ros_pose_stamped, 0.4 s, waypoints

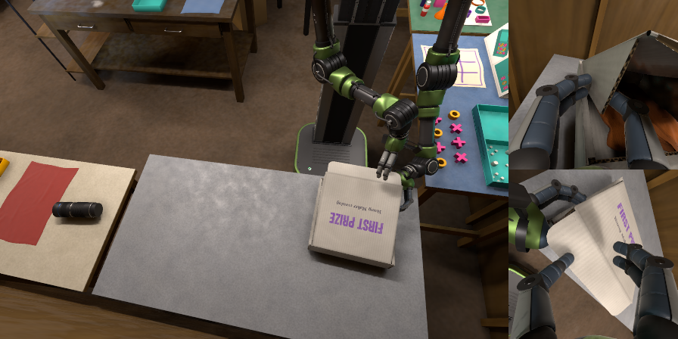R 533 104 988, 61 -8 -79, 67 -48 57, 57, tips 0 -37 146, 12 37 147, -12 37 146. L 623 163 892, 96 -26 -1, -26 -95 16, 5, tips 0 10 145, 12 -11 146, -12 -14 146. Base. Camera 1068 -213 1943, -45 -15 -88, -15 98 -9
right_pose: {position: {x: 0.5329, y: 0.1038, z: 0.9884}, orientation: {x: 0.821, y: 0.468, z: 0.260, w: 0.196}}
right_gripper: {position: 0.0567}
right_thumb: {thumb_x: 0.0000, thumb_y: -0.0372, thumb_z: 0.1456}
right_index: {index_x: 0.0115, index_y: 0.0367, index_z: 0.1465}
right_middle: {middle_x: -0.0115, middle_y: 0.0366, middle_z: 0.1465}
left_pose: {position: {x: 0.6231, y: 0.1628, z: 0.8923}, orientation: {x: 0.710, y: -0.039, z: 0.687, w: 0.148}}
left_gripper: {position: 0.0051}
left_thumb: {thumb_x: 0.0000, thumb_y: 0.0097, thumb_z: 0.1445}
left_index: {index_x: 0.0115, index_y: -0.0107, index_z: 0.1457}
left_middle: {middle_x: -0.0115, middle_y: -0.0144, middle_z: 0.1463}
base: {forward: 0.0000, left: 0.0000, turn_left: 0.000}

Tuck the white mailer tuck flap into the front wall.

right_pose: {position: {x: 0.5326, y: 0.1036, z: 0.9880}, orientation: {x: 0.821, y: 0.468, z: 0.260, w: 0.196}}
right_gripper: {position: 0.0579}
right_thumb: {thumb_x: 0.0000, thumb_y: -0.0383, thumb_z: 0.1446}
right_index: {index_x: 0.0115, index_y: 0.0370, index_z: 0.1465}
right_middle: {middle_x: -0.0115, middle_y: 0.0374, middle_z: 0.1465}
left_pose: {position: {x: 0.6234, y: 0.1629, z: 0.8925}, orientation: {x: 0.710, y: -0.039, z: 0.687, w: 0.149}}
left_gripper: {position: 0.0198}
left_thumb: {thumb_x: 0.0000, thumb_y: 0.0187, thumb_z: 0.1455}
left_index: {index_x: 0.0115, index_y: -0.0177, index_z: 0.1467}
left_middle: {middle_x: -0.0115, middle_y: -0.0184, middle_z: 0.1463}
base: {forward: 0.0001, left: 0.0000, turn_left: 0.000}
